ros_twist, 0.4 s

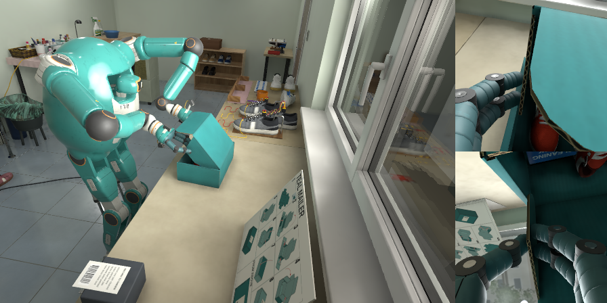R 472 -119 914, 91 -7 -41, 11 99 9, 0, tips 0 -7 145, 12 6 146, -12 9 146. L 470 112 913, 91 7 -40, 11 -99 9, 13, tips 0 14 145, 12 -16 146, -12 -17 147. Base. Camera 842 -1039 1476, -19 85 -49, 96 26 6

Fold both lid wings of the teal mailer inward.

right_twist: {linear: {x: 0.000, y: 0.000, z: 0.000}, angular: {x: 0.00, y: 0.00, z: 0.00}}
right_gripper: {position: 0.001}
right_thumb: {thumb_x: 0.000, thumb_y: 0.000, thumb_z: 0.000}
right_index: {index_x: 0.000, index_y: 0.000, index_z: 0.000}
right_middle: {middle_x: 0.000, middle_y: 0.000, middle_z: 0.000}
left_twist: {linear: {x: -0.024, y: -0.001, z: 0.006}, angular: {x: 0.00, y: 0.00, z: 0.00}}
left_gripper: {position: 0.018}
left_thumb: {thumb_x: 0.000, thumb_y: 0.005, thumb_z: 0.000}
left_index: {index_x: 0.000, index_y: 0.002, index_z: 0.000}
left_middle: {middle_x: 0.000, middle_y: -0.003, middle_z: -0.002}
cmd_vel: {linear: {x: 0.000, y: 0.000}, angular: {z: 0.000}}
